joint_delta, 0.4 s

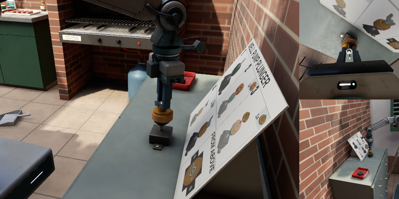R joints -23 23 11 87 -5 71 -5, 504 271 118, -1 0 -100, 64 -77 0, 20. Torso joints 487. Camera 656 -344 432, -27 86 -44, 95 30 2

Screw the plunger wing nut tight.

R446497426501532498887481
